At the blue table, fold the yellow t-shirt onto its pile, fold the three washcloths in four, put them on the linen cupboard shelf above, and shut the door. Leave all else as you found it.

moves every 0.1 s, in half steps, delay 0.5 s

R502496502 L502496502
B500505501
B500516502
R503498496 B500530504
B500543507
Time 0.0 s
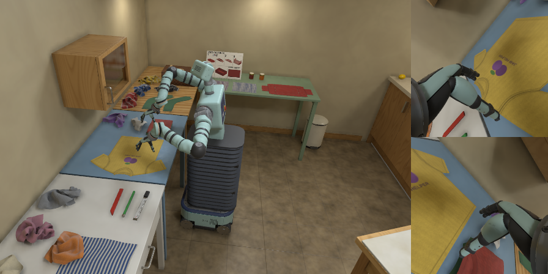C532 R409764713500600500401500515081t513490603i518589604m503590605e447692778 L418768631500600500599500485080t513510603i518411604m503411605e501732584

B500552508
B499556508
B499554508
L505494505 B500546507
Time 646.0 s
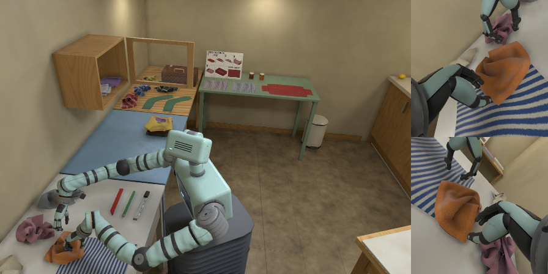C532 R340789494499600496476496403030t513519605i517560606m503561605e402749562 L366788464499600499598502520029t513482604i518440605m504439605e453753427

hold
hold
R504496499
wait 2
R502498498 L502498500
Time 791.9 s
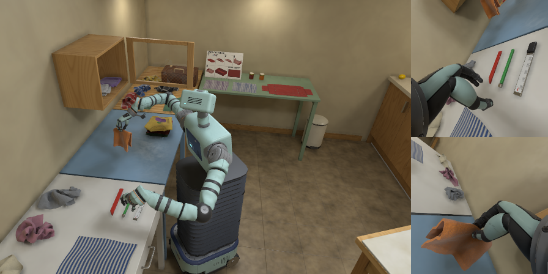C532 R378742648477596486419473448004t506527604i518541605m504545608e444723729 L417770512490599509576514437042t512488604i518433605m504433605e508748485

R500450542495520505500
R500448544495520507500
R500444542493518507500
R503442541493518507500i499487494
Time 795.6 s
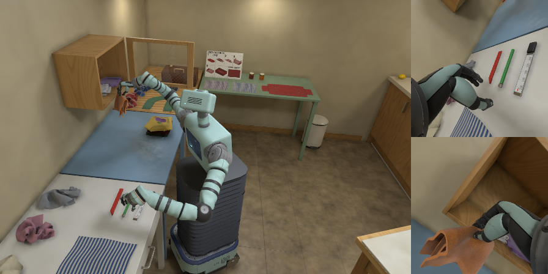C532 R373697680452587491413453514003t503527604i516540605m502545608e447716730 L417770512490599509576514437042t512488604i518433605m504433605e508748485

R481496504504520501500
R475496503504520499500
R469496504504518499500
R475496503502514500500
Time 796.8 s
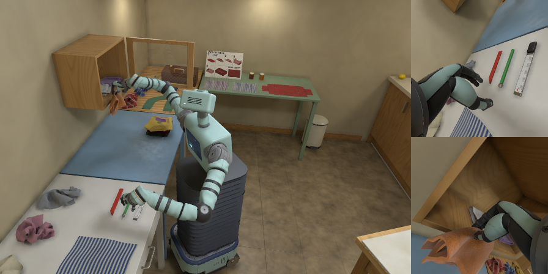C532 R361697683454588513423453543002t502527604i516539604m502545608e441700722 L417770512490599509576514437042t512488604i518433605m504433605e509748485

hold
hold
hold
hold
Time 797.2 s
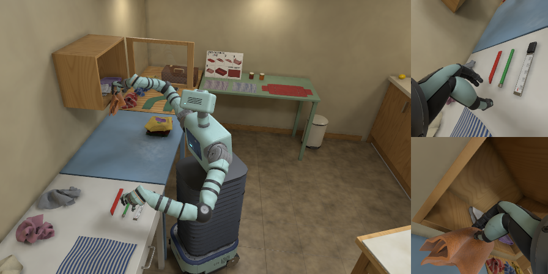C532 R361697683454588513423453543002t502528604i516539604m502545608e441700722 L417770512490599509576514437042t512488604i518433605m504433605e509748485

hold
Rt510511499i501504501m501501499
hold
Ri501504501m502500499
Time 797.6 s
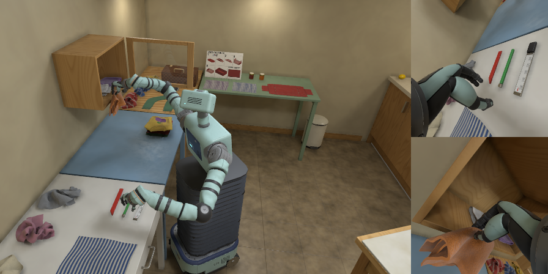C532 R361697683454588513423453543002t502528604i516539604m502545608e441700722 L417770512490599509576514437042t512488604i518433605m504433605e509748485

Ri501504501m501496498
Ri500504500
Ri500504500m500495497
Ri500504500
hold
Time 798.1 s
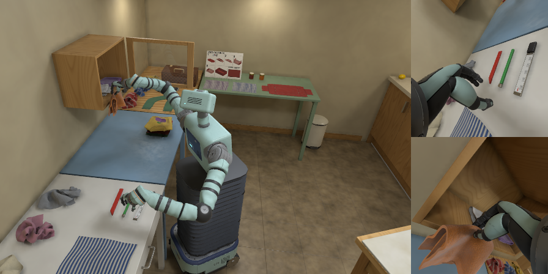C532 R361697683454588513423453543004t504530604i517544606m502549608e441700722 L417770512490599509576514437042t512488604i518433605m504433605e509748485

Ri500500499m501494497
hold
Ri500498499
Rm500494497
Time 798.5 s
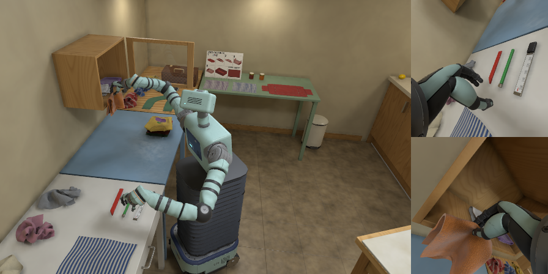C532 R361697683454588513423453543006t509532604i518551607m503549608e441700722 L417770512490599509576514437042t512488604i518433605m504433605e509748485

hold
hold
hold
hold
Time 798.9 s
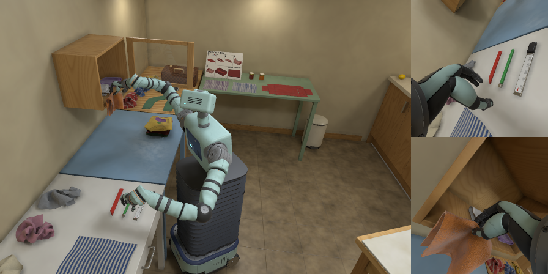C532 R361697683454588513423453543006t510532604i518552606m504549607e441700722 L417770512490599509576514437042t512488604i518433605m504433605e509748485

hold
hold
hold
hold
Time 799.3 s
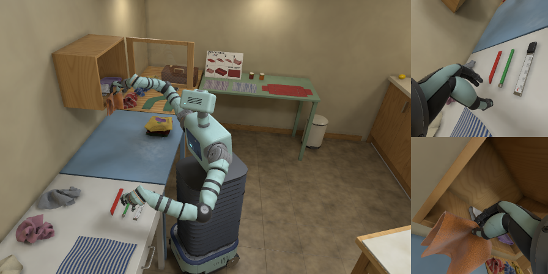C532 R361697683454588513423453543005t510532604i518552606m503549607e441700722 L417770512490599509576514437042t512488604i518433605m504433605e509748485

hold
hold
hold
hold
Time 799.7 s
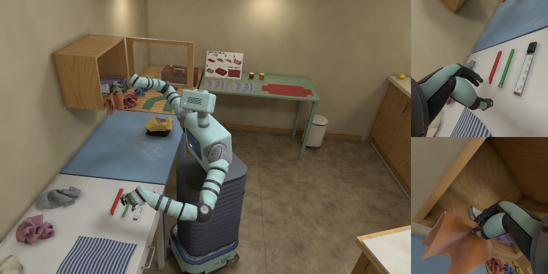C532 R361697683454588513423453543005t510532604i518552606m503549607e441700722 L417770512490599509576514437042t512488604i518433605m504433605e509748485

hold
R500498500500498500500
R496498501500496500500
R490498501500492502500
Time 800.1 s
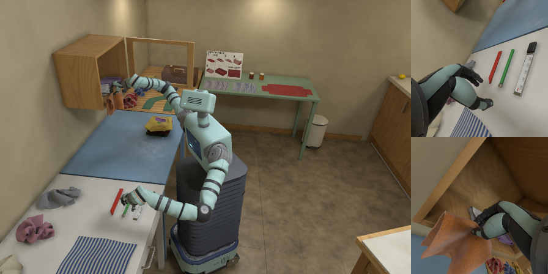C532 R361697683454588513423453543005t510532604i518552606m503549607e441700722 L417770512490599509576514437042t512488604i518433605m504433605e509748485

R484498502500490502500
R477498503500488500500
R473498503500486500500
R473498503498486502500
R473498503498486502500
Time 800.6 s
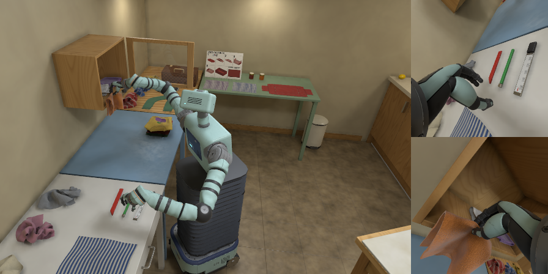C532 R360697683454588513422453542005t510532604i518552606m503549607e441700722 L417770512490599509576514437042t512488604i518433605m504433605e509748485

R471500502500486502500
R469498502500488502500
R469498504498490502500
R469500504498490502500
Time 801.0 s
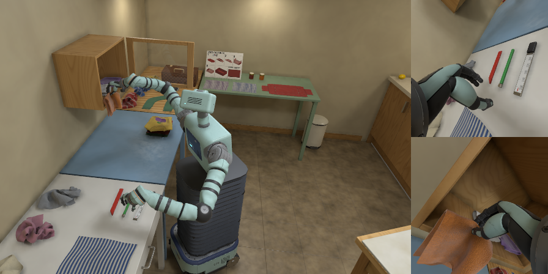C532 R355697683453588508419453534005t510532604i518552606m503549607e441700722 L417770512490599509576514437042t512488604i518433605m504433605e509748485

R467500504500490502500
R467500504500490502500
R469500502498490500500
R471498502498490500500
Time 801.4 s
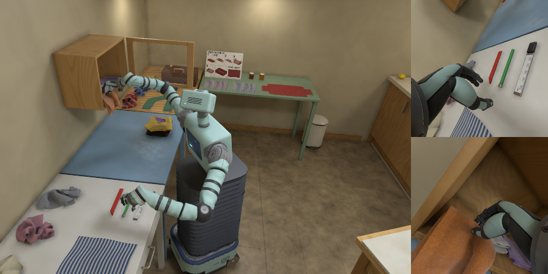C532 R348698684452588503416453526005t511532604i518552606m503549607e440700722 L417770512490599509576514437042t512488604i518433605m504433605e509748485

R480498501500494502500
R490498501500496502500
Rm500494496
hold
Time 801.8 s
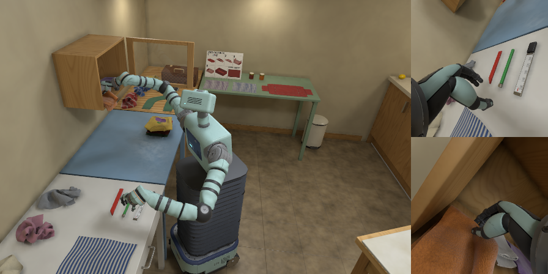C532 R340699685451587498414453520005t511533604i518552606m503549607e439698720 L417770512490599509576514437042t512488604i518433605m504433605e509748485

hold
Rm501493496
R500496500
R496496499
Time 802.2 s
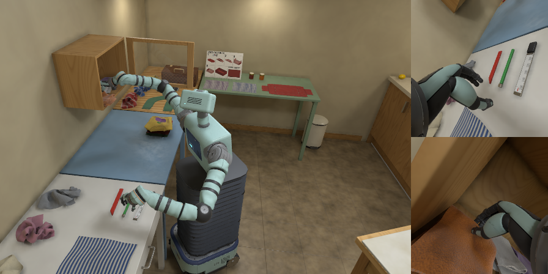C532 R334699685452587495413453516005t511533604i518552606m503549607e438696718 L417770512490599509576514437042t512488604i518433605m504433605e509748485

R492496501500498500500m500493496
R484496502500496500500
R477496503498496502500
R475498503498496502500m501493496
R473498503498496502500
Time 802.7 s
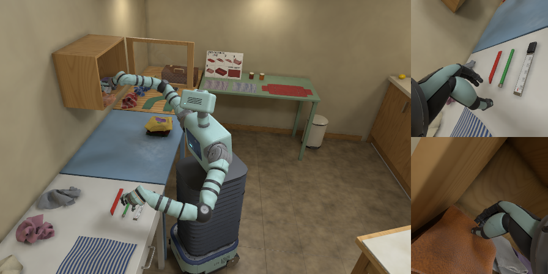C532 R334699685452587495413453516005t512532604i518552606m504548605e438696718 L417770512490599509576514437042t512488604i518433605m504433605e509748485

R474498501498496502500
R476500501500496502500
R475502503502496500500
R475504503
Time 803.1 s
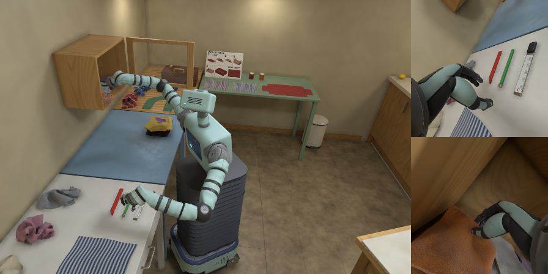C532 R330699685452587493413453514004t512532605i518552606m503547605e436693716 L417770512490599509576514437042t512488604i518433605m504433605e509748485

R476506501502498500500
R478506501
R480506501
R484506502500500502500
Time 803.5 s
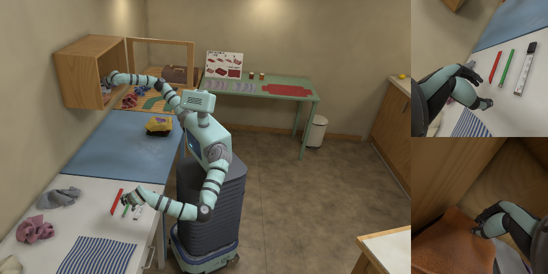C532 R323700686452587491413453512004t512532605i518552606m504547604e433690711 L417770512490599509576514437042t512488604i518433605m504433605e509748485

R490504501
hold
R502498500
hold
